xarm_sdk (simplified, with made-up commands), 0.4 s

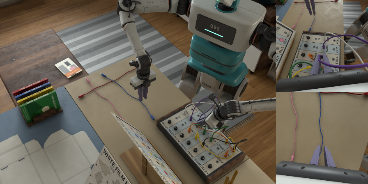R 443 -199 60, 0 0 -100, -95 32 0, 17. L 427 134 90, -3 -51 -86, -100 4 1, 11. Base. Camera 1320 452 1325, -53 -41 -75, -62 79 0
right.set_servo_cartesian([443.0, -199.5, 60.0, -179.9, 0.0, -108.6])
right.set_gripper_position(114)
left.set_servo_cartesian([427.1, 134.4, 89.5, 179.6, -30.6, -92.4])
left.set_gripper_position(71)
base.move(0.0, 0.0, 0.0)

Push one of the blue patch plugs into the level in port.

right.set_servo_cartesian([443.8, -198.3, 54.8, -180.0, 0.0, -108.6])
left.set_servo_cartesian([426.9, 135.2, 79.7, 179.7, -30.3, -92.3])
left.set_gripper_position(0)
